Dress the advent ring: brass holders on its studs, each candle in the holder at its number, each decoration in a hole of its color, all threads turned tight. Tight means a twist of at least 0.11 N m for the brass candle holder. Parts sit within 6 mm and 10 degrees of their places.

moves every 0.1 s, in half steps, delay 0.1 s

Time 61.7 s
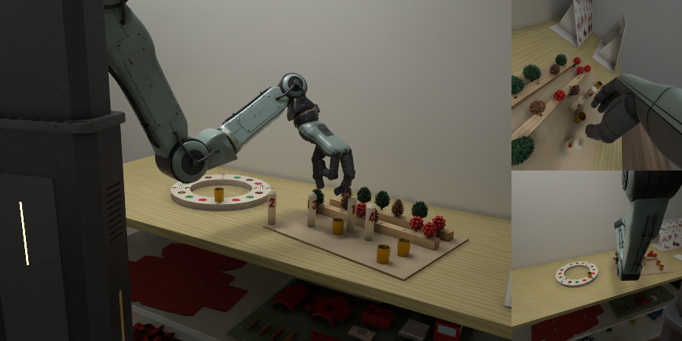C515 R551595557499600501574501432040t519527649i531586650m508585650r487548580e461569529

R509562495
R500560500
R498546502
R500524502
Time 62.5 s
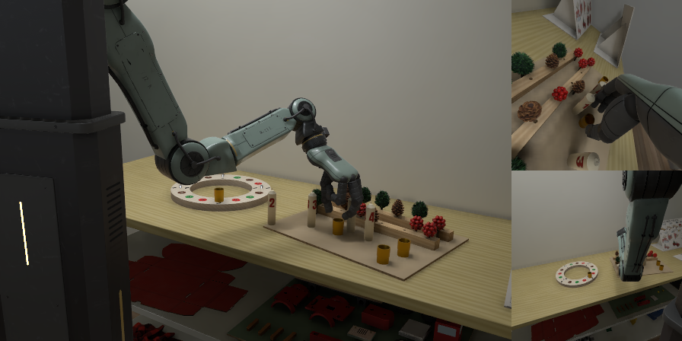C515 R554609556500600500572500431040t519527649i531586650m508585650r487548580e459570527

R500518502
R500524502
R500526500
R500524500
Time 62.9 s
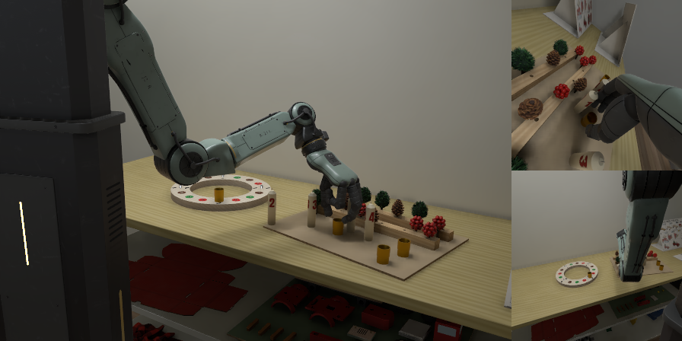C515 R553613556500600500572500431040t519527649i531586650m508585650r487548580e458570526

R500518500t500502500i500498500m500498500
R500512500t500506500i500495500m500494500
R500506500
Rt500505500i500495500m500494500
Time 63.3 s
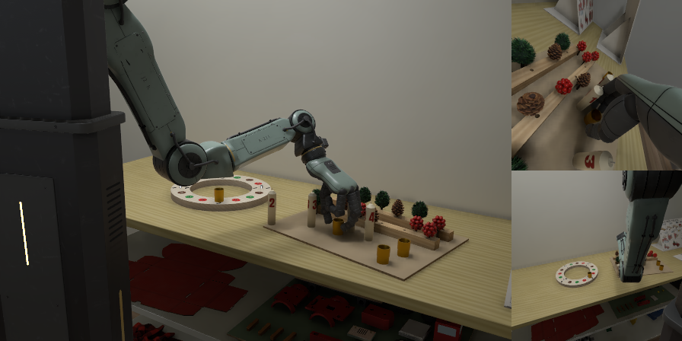C515 R554617556500600500572500431032t520531649i531582650m508581650r487548580e458570526

Rt500504500i500495500m500494500
R500500500t500504500i500495500m500494500
Rt500501500i500495500m500499500
Rt500499500i500495500m500500499
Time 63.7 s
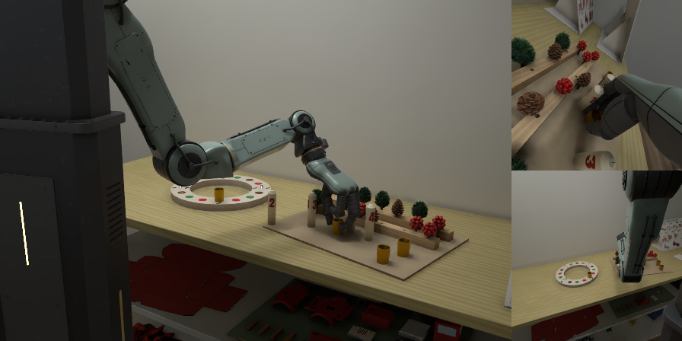C515 R554617556500600500572500431023t520534649i531577650m508576651r487548580e458570526

Rt500505499i499499500m500497499
Rt501511498i499497499m500494498r500500497
Rt501512497r500500496
Rt501512497i499496498m500494498
